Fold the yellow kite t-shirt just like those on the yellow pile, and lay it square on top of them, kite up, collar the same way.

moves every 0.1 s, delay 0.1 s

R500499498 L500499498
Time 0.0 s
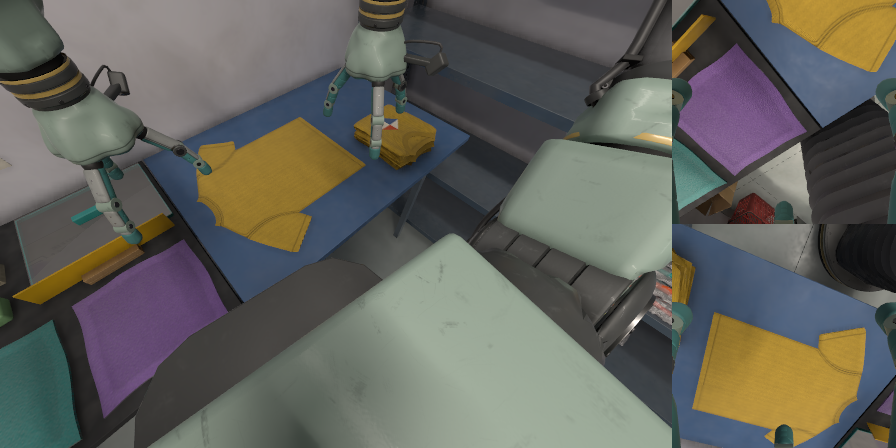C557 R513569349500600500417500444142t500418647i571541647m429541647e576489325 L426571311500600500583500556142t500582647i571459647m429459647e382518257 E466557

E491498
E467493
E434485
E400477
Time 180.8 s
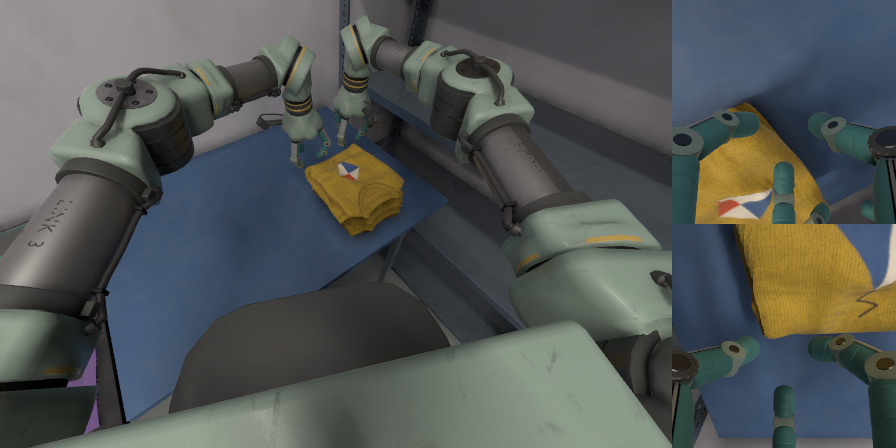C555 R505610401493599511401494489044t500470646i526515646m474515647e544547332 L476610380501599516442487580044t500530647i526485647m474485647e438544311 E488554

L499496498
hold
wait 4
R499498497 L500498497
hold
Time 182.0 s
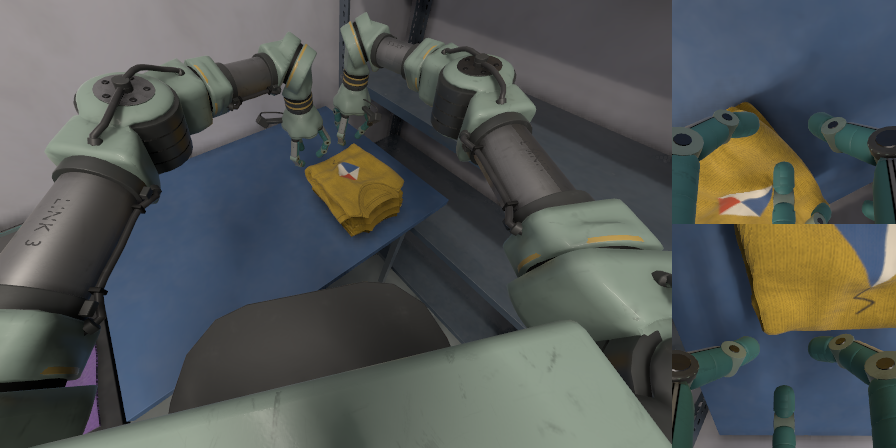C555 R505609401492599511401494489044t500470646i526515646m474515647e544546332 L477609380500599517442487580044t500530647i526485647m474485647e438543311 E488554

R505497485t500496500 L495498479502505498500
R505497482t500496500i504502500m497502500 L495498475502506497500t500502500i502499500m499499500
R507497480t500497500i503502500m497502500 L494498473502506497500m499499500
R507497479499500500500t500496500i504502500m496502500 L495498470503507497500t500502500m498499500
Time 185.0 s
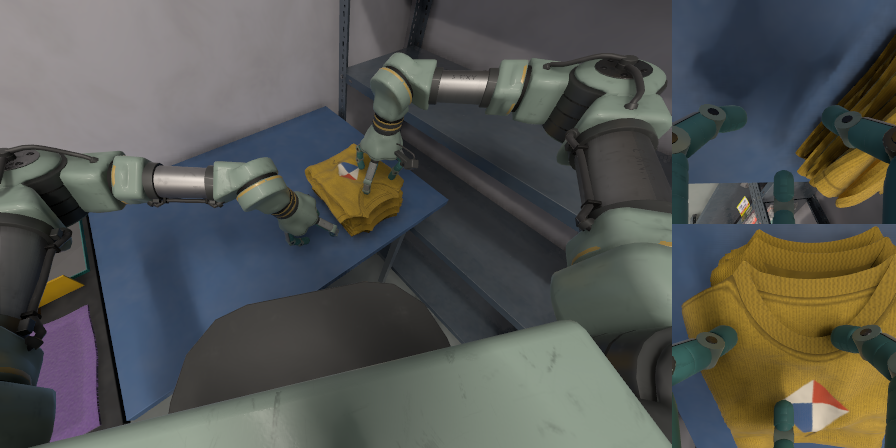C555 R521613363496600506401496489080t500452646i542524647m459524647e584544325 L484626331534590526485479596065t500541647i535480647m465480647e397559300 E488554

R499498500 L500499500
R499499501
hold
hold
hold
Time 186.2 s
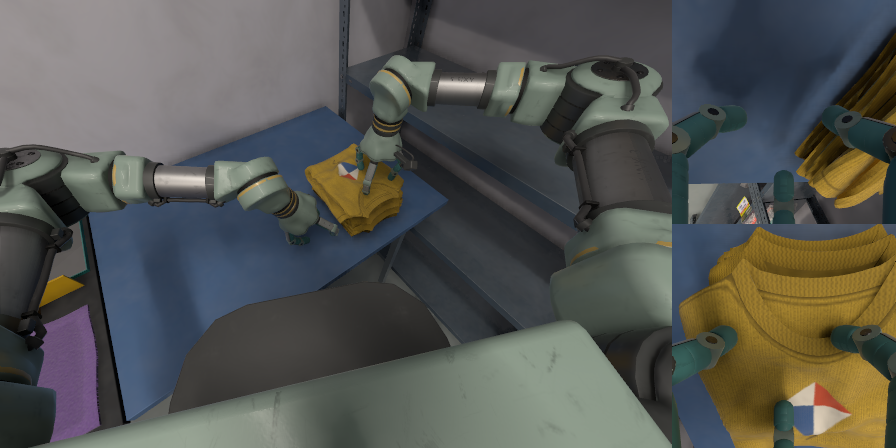C555 R521615363496600506401496489080t500452646i542524647m459524647e584545325 L484626332534590526485479596065t500541647i535480647m465480647e398559300 E488554

R499504499
R500503499
R500503499
R500503499
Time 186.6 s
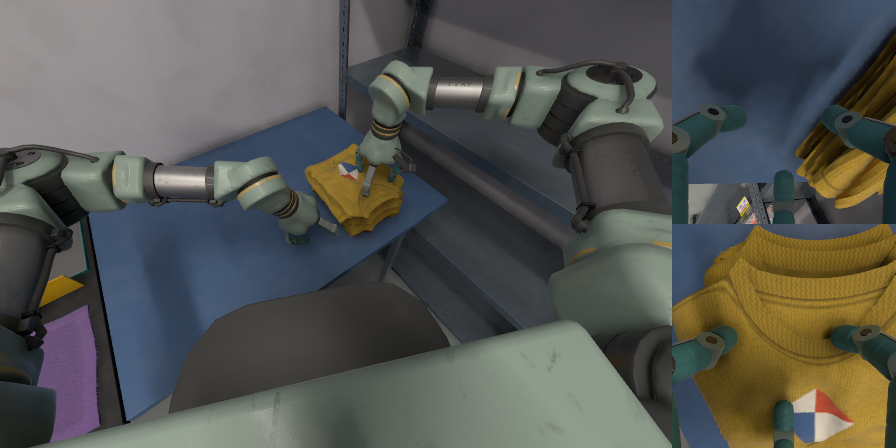C555 R521616363496600506401496489080t500452646i542524647m459524647e584546325 L484626332534590526485479596065t500541647i535480647m465480647e398559300 E488554

hold
R500502499
R499502498
R499503498
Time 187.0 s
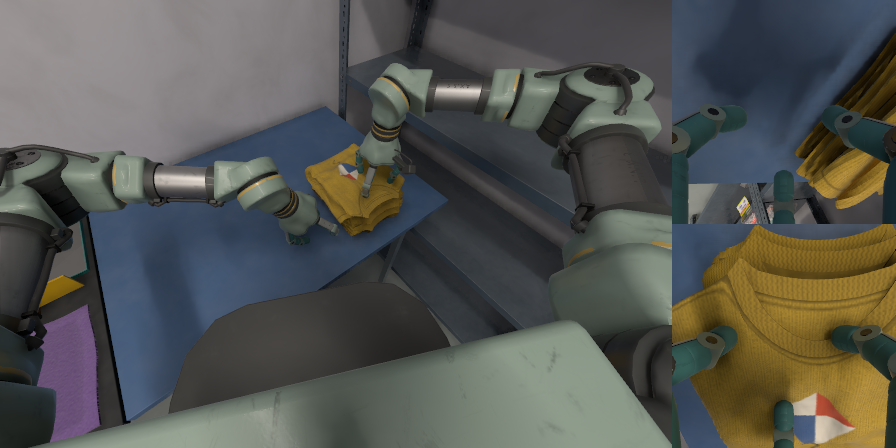C555 R521618364496600506401497489080t500452646i542524647m459524647e584547326 L484626332534590526485479596065t500541647i535480647m465480647e398559300 E488554

R500498499
R500498499
Rt500500501
Ri500499500
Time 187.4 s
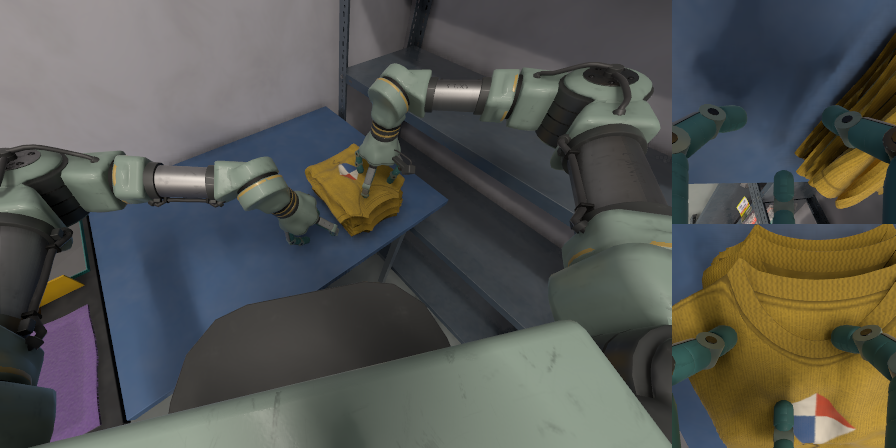C555 R521618364496600506401497489080t500452646i542524646m458524647e583547326 L484626332534590526485479596065t500541647i535480647m465480647e398559300 E488554

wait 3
R500500498501500502500
R500500498502499502500
R500500498503499503500
R500500498503499503500
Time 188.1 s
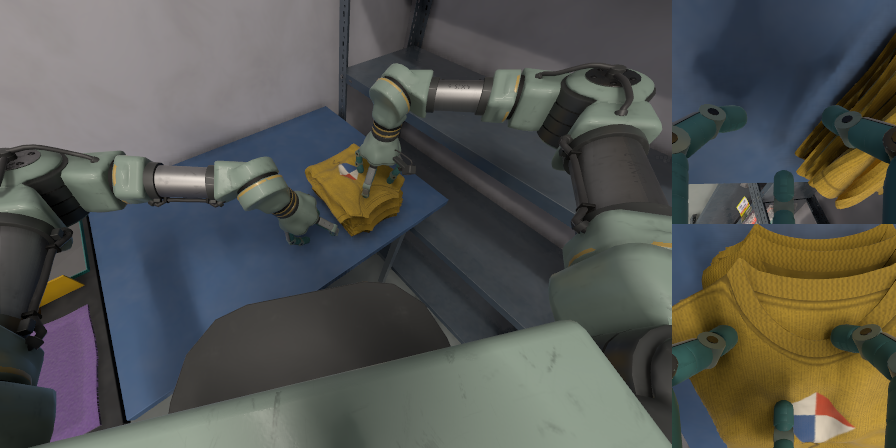C555 R521617364495600507401496489080t500452647i542524646m458524647e584547325 L484626332534590526485479596065t500541647i535480647m465480647e398559300 E488554

R501500497t500500499
Ri499500500
R501500496
R501500495t500499500
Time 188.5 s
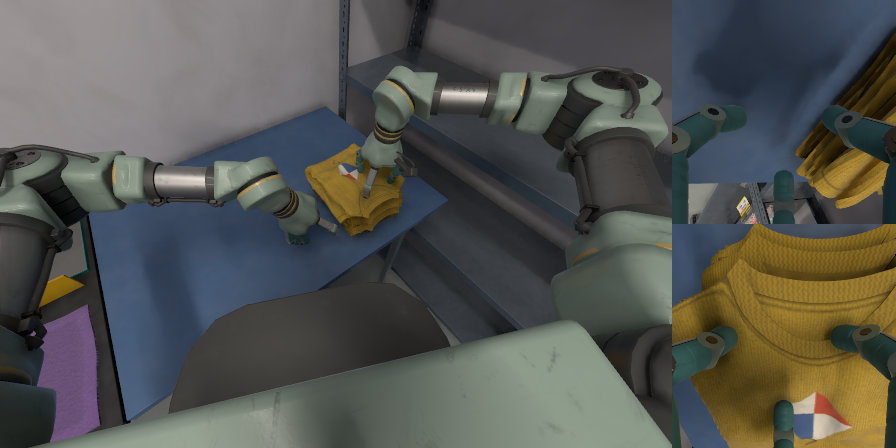C555 R521617363493599510401494488080t500452646i542524646m458524647e586548325 L484626332534590526485479596065t500541647i535480647m465480647e398559300 E488554

R502500494
R502500493t500499501
R502500493
R502500493i501500500
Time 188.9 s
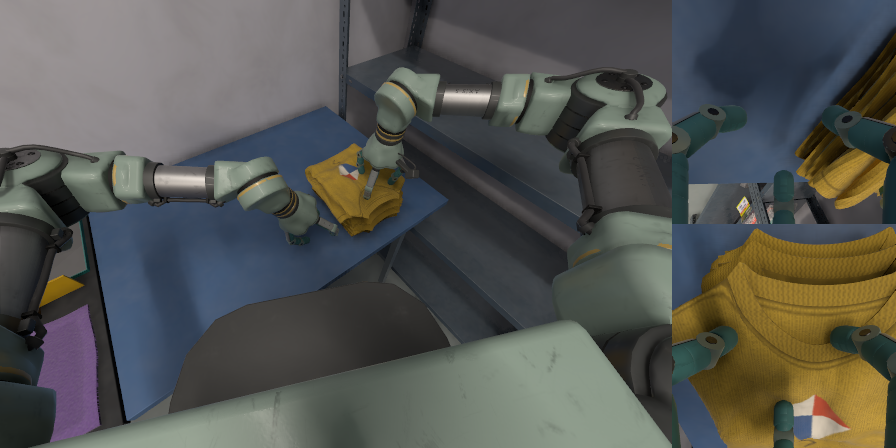C555 R521618362493599510401494488080t500453646i541524646m458524647e587548324 L484626332534590526485479596065t500541647i535480647m465480647e398559300 E488554

R502500493
R502500493t500498500
R502500494
R502500495
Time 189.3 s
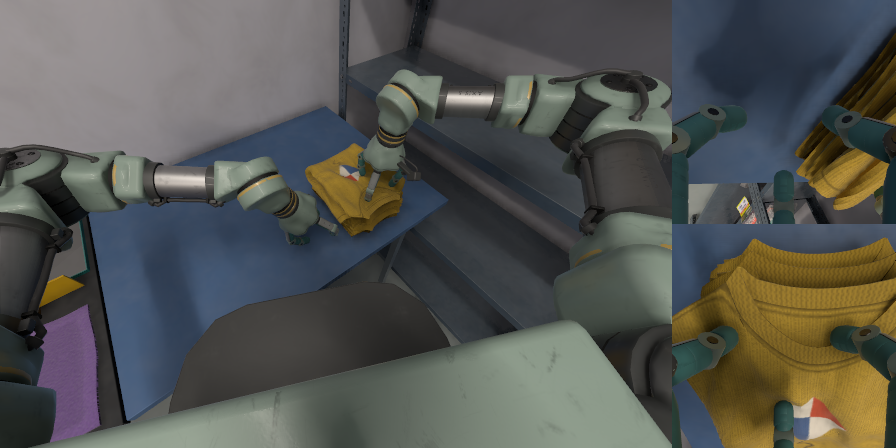C555 R522618361493599510401494488080t500453647i541524646m458524647e588548323 L484626332534590526485479596065t500541647i535480647m465480647e398559300 E488554

hold
R501500496
hold
hold
